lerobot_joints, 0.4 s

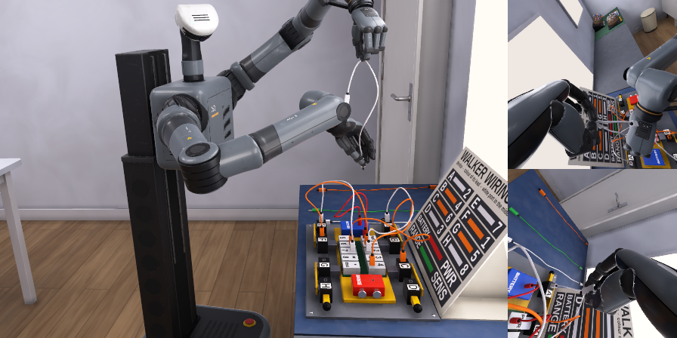R joints 46 67 -32 110 -96 55 138, 557 -101 248, 51 -3 -86, 21 97 9, 0, tips 16 40 123, 25 60 125, 6 51 122, -13 52 121. L joints 120 43 -72 78 117 -72 9, 559 -89 509, -1 0 -100, -53 85 1, 0, tips 18 -39 108, 24 -50 109, 6 -45 63, -14 -43 56. Torso joints 557. Base. Camera 610 -1358 623, -26 92 -30, 96 26 -5
{"right_j1.pos": 45.8, "right_j2.pos": 67.2, "right_j3.pos": -32.3, "right_j4.pos": 109.8, "right_j5.pos": -96.2, "right_j6.pos": 54.7, "right_j7.pos": 138.4, "right_grip.pos": 0, "right_thumb_x.pos": 15.6, "right_thumb_y.pos": 40.0, "right_thumb_z.pos": 122.5, "right_index_x.pos": 24.6, "right_index_y.pos": 59.6, "right_index_z.pos": 125.0, "right_middle_x.pos": 5.6, "right_middle_y.pos": 51.1, "right_middle_z.pos": 122.4, "right_ring_x.pos": -13.0, "right_ring_y.pos": 51.5, "right_ring_z.pos": 121.3, "left_j1.pos": 120.1, "left_j2.pos": 43.2, "left_j3.pos": -71.7, "left_j4.pos": 77.7, "left_j5.pos": 116.7, "left_j6.pos": -72.4, "left_j7.pos": 9.3, "left_grip.pos": 0, "left_thumb_x.pos": 17.9, "left_thumb_y.pos": -38.7, "left_thumb_z.pos": 108.1, "left_index_x.pos": 24.2, "left_index_y.pos": -50.2, "left_index_z.pos": 109.3, "left_middle_x.pos": 5.6, "left_middle_y.pos": -44.8, "left_middle_z.pos": 63.4, "left_ring_x.pos": -13.6, "left_ring_y.pos": -42.9, "left_ring_z.pos": 56.2, "t1.pos": 557.0, "forward.pos": 0.0, "left.pos": 0.0, "turn_left.pos": 0.0}

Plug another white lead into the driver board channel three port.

{"right_j1.pos": 28.6, "right_j2.pos": 72.5, "right_j3.pos": -19.1, "right_j4.pos": 102.8, "right_j5.pos": -72.3, "right_j6.pos": 52.5, "right_j7.pos": 116.5, "right_grip.pos": 0, "right_thumb_x.pos": 22.1, "right_thumb_y.pos": 67.5, "right_thumb_z.pos": 109.6, "right_index_x.pos": 22.6, "right_index_y.pos": 37.7, "right_index_z.pos": 115.6, "right_middle_x.pos": 5.6, "right_middle_y.pos": 46.5, "right_middle_z.pos": 120.6, "right_ring_x.pos": -13.0, "right_ring_y.pos": 51.0, "right_ring_z.pos": 121.3, "left_j1.pos": 121.4, "left_j2.pos": 27.5, "left_j3.pos": -72.6, "left_j4.pos": 60.0, "left_j5.pos": 114.1, "left_j6.pos": -71.5, "left_j7.pos": 6.3, "left_grip.pos": 0, "left_thumb_x.pos": 18.9, "left_thumb_y.pos": -49.6, "left_thumb_z.pos": 102.2, "left_index_x.pos": 23.2, "left_index_y.pos": -39.5, "left_index_z.pos": 101.9, "left_middle_x.pos": 5.6, "left_middle_y.pos": -44.3, "left_middle_z.pos": 63.7, "left_ring_x.pos": -13.4, "left_ring_y.pos": -42.3, "left_ring_z.pos": 56.7, "t1.pos": 557.1, "forward.pos": 0.0, "left.pos": -0.1, "turn_left.pos": 0.0}
